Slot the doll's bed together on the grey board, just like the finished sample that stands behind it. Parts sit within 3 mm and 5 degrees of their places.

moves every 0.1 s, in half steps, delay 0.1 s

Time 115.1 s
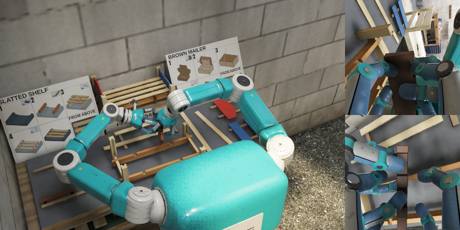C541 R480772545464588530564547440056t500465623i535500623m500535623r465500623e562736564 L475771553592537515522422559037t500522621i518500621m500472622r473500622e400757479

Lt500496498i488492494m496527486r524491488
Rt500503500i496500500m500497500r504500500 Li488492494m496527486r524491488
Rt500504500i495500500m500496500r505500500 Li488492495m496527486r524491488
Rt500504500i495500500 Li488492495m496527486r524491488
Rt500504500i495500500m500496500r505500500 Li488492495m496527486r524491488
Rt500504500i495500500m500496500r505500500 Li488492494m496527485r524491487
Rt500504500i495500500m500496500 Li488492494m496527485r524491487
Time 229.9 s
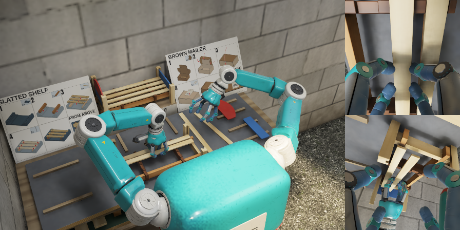C541 R522771562446578469513471405075t500456623i544500623m500544623r456500623e619751568 L474795534501600501405500532028t500521622i522500622m500479623r479500623e422723487

L496500500
L500500500
Li483499493r520499490
L502498496i483499493r520499490
L502498494i483499493r520499490
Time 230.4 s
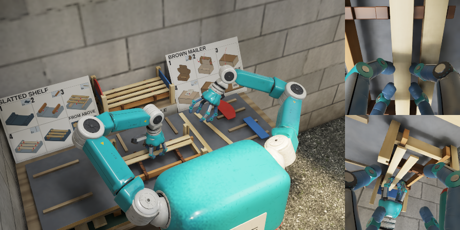C541 R522771562446578469513471405075t500456623i544500623m500544623r456500623e619751568 L473796534501600502405501533028t500521622i522500622m500479623r479500623e421723486

L502498496i483499492r520499490
L502498500i483499492r520499490
L500498502i483499492r520499490
Li483499492r520499490
L500500500i483499492r520499490
